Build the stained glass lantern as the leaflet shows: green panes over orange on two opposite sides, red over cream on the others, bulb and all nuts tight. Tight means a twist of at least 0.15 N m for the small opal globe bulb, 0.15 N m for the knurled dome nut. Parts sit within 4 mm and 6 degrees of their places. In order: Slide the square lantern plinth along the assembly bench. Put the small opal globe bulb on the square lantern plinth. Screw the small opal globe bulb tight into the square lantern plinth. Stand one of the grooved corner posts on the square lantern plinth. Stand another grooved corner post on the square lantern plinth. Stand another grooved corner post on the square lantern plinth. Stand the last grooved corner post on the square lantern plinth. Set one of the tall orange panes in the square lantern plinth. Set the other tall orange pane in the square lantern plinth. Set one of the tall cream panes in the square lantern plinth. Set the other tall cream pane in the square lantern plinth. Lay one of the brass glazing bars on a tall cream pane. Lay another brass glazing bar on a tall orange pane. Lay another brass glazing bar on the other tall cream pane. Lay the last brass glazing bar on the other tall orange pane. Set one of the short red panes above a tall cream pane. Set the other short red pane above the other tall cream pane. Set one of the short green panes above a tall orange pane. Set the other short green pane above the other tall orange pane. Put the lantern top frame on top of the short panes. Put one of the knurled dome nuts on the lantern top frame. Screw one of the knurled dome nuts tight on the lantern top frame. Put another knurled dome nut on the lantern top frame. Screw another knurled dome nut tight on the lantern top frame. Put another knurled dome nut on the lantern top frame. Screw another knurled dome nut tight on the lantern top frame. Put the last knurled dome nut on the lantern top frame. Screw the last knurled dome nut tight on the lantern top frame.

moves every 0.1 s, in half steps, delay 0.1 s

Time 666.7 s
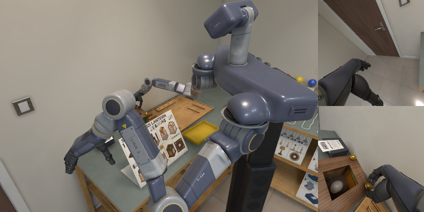C529 R451688584501600500409501542017t514530624i524564626m506561624r490540563l479539557e544640538 L443614367500600500600500506096t515512623i521394624m504394625r487393622l472396602e499626336

R501498499501554501500r500500497l500500498
R501498499500558500500t503509498m500499500r500500497l500500498
R500498500500558500500t503511497i499494498m500498499l500500498e473502494
R500496500500562500500t504512497r500501498l500501498
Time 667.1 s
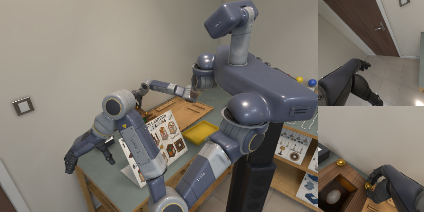C529 R451688584500600500435500576018t514529624i524563625m506561624r490540559l479540554e542644535 L443614367500600500600500506096t515512623i521394624m504394625r487393622l472396602e499626336

R500496500500566500500i499494499l500501498
R500498500500572500500r499501499
R500498500501576499500r499501499l500501499e433480497
R500498500501572499500
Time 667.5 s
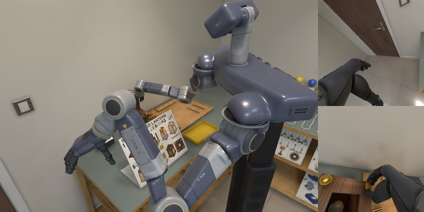C529 R451688584500600500481500598017t514529624i524563625m506560624r490541557l478541552e534643533 L443614367500600500600500506096t515512623i521394624m504394625r487393622l472396602e499626336

R499498501500562500500
R500498503500544500500t505513497r500501499
R501496501500526500500
R501498501500512500500
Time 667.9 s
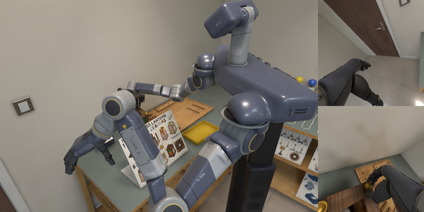C529 R451688583500600500521500598017t513529624i524562625m506560624r490542556l478542551e522639532 L443614367500600500600500506096t515512623i521394624m504394625r487393622l472396602e499626336

R500498503t507513497r500501499
hold
hold
R503500500500500500500
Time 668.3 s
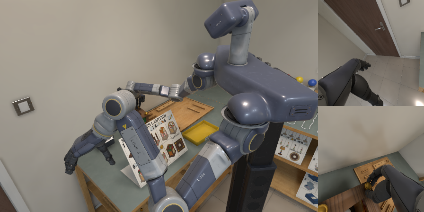C529 R451688583500600500524500597017t514529624i524562625m506561624r490543556l478542551e520638531 L443614367500600500600500506096t515512623i521394624m504394625r487393622l472396602e499626336

hold
hold
hold
R501498501t506512497
R500498503497494500500t503506499i499497499m500499500
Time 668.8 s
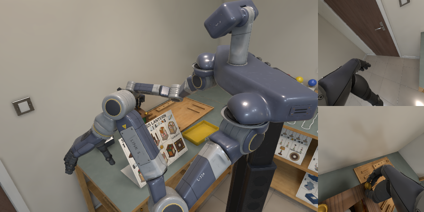C529 R451688583500600501524499597017t514529624i524563626m506561624r490543556l478542551e520639531 L443614367500600500600500506096t515512623i521394624m504394625r487393622l472396602e499626336

R499498504497488500500t499500500i500501500m500501500
R499498501500472500500t500499500i500502500m500502500
R500500500500454500500t501498500i500503500m500504500
R503500500499432501500t501497499i500504500m500504500
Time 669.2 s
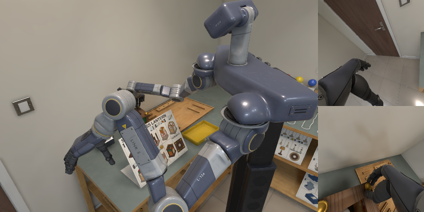C529 R451688584501600500513500599021t513527625i524564626m506561624r490543556l478542551e523640532 L443614367500600500600500506096t515512623i521394624m504394625r487393622l472396602e499626336

R503498500499416501500e571518510
R504498498500414500500i500502500
R503498497500418500500
R500498497499422501500t500501500i500501500m500501500r500499502l500499502
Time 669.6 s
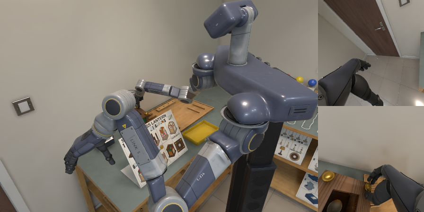C529 R451688584501600500457500590027t514524624i524567626m506565624r490543556l478542551e537644534 L443614367500600500600500506096t515512623i521394624m504394625r487393622l472396602e499626336

R501500499499426501500m500502501r500497503l500499504e529486516
R501498499500430500500t501501501m500502501r500498506l500499503
R504498498500434500500m500502501r500499504l501499505
R504498498499442501500
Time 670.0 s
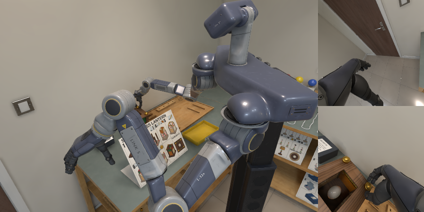C529 R451688584501600501415501553028t514525624i524568626m507567625r490540559l478540554e543642537 L443614367500600500600500506096t515512623i521394624m504394625r487393622l472396602e499626336

R503498497499450501500t500505500i500499500m500497501r500500505l501499504
R500496497499464501500t500507500m500496501
R501496499500480503500m500495500
R503498497500494500500t500504499i500497500m500499499
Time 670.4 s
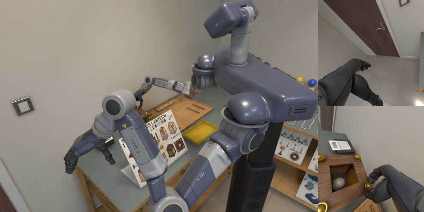C529 R451688584501600500402500519024t515528625i524568626m507565626r490540565l479539559e541638539 L443614367500600500600500506096t515512623i521394624m504394625r487393622l472396602e499626336

R503498497500506500500t501508497i500495499m500498498r500500498l500500499
R501498499500516500500t501509497i500495499m500498498r500500497l501500497
R501498499500526500500t501507498
R501498499500540500500t501508498i499496499m500498500r500500497l501500497e511506497
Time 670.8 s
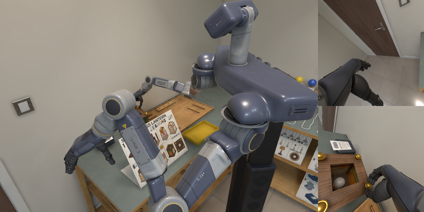C529 R451688584500600500402500521019t515530624i524565625m507563624r490540564l479539558e542639539 L443614367500600500600500506096t515512623i521394624m504394625r487393622l472396602e499626336

R501498499500552500500t502509498m500497500r500500497
R501496499501558501500t502511498i499495499l500500498
R500496497501562501500t503511497r500500497l500500498
R499498499500562500500l500501498
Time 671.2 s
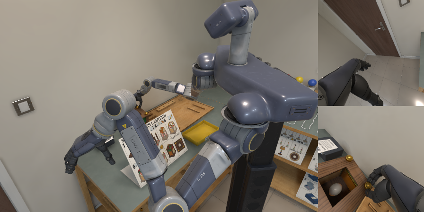C529 R451688584500600500416500555017t514531624i524565625m507561624r490540561l479539555e544641537 L443614367500600500600500506096t515512623i521394624m504394625r487393622l472396602e499626336

R499498499501564499500r500501497l500501498
R499498499501568499500l500501498e459498494
R499498501500574500500
R499498501500580500500t504511497r499501499l500501499
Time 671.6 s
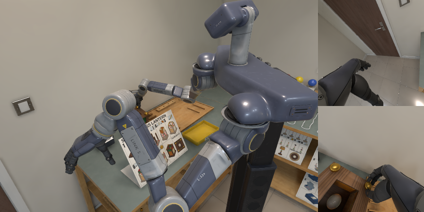C529 R451688583501600499452501588017t514530624i524564625m507561624r490541558l479540552e539643534 L443614367500600500600500506096t515512623i521394624m504394625r487393622l472396602e499626336

R500496500501584499500
R500496500503574500500
R501496501503560500500t505512497r500502499l500501499e439472497
R501496501501540499500
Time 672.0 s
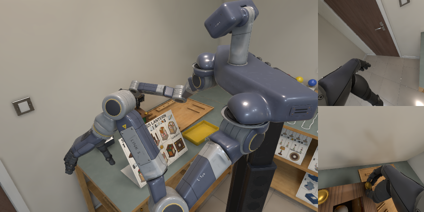C529 R451688583500600499508501600017t513530624i524564625m507561624r490541557l478541552e525641532 L443614367500600500600500506096t515512623i521394624m504394625r487393622l472396602e499626336

R500496503501522499500
R502496504500510500500
Rt507511497m499498499
hold
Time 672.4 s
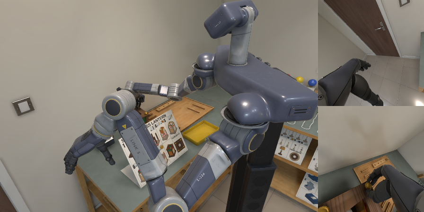C529 R451688583500600500528500596017t513530624i524564625m507561625r490543556l478542551e519637532 L443614367500600500600500506096t515512623i521394624m504394625r487393622l472396602e499626336

hold
R503498500
hold
R501498501t506512497
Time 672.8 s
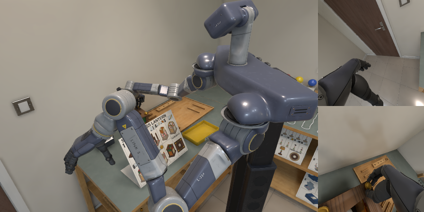C529 R451688583500600500528500596017t514530624i524564625m506561624r490543556l478542551e519637532 L443614367500600500600500506096t515512623i521394624m504394625r487393622l472396602e499626336

hold
R501498501500498500500t504507498i499497499
R502498504500494500500t501501500i500499500m500499500
R502496504500486500500t500499500i500501500m500501500
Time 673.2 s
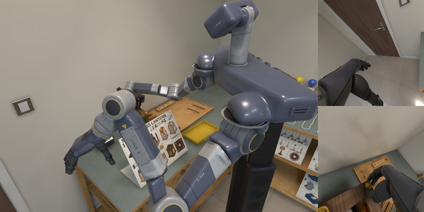C529 R451688583500600500528500596017t514531624i524564625m506561624r490543556l478542551e519637532 L443614367500600500600500506096t515512623i521394624m504394625r487393622l472396602e499626336

R501496501500468500500t500498500i500503500m500503500
R501498501500446500500t501498500i500504500m500505500
R504500501500418500500e577524509
R504498498500400500500m500502500
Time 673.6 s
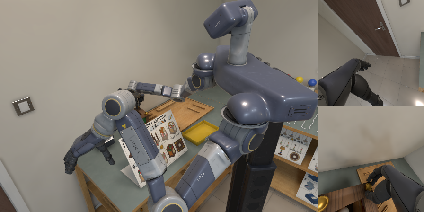C529 R451688584501600500504500600024t513526624i524567625m506563624r490543556l478542551e526641533 L442614367500600500600500506096t515512623i521394624m504394625r487393622l472396602e499626336

R504498498501400501500t500501499
R501498499500406503500e555498511
R501498499499412501500
R503498500499420501500m500501500r500499501l500499501
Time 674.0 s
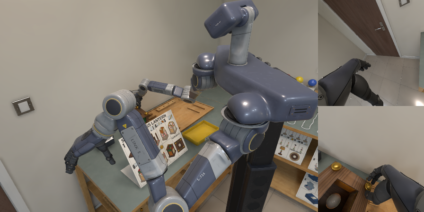C529 R451688584501600500436500576026t514526624i524568625m506565624r490543556l478542551e541643535 L443614367500600500600500506096t515512623i521394624m504394625r487393622l472396602e499626336

R501498499500434503500
R503496500500450503500t501503501i500495500m501497501r500497510l501497509
R503498497500468500500m501497501
R503498497500484500500t501504501i500495500m500497501
